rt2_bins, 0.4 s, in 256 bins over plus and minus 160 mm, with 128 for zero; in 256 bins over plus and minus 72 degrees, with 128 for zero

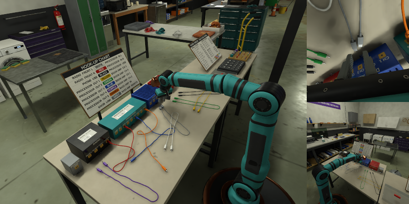R 660 -312 71, 24 -24 -94, 72 69 1, 25. Base. Camera 362 738 815, 27 -78 -57, -96 -29 -5

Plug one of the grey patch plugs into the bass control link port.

0 127 126 115 127 128 127 197 128 128 128
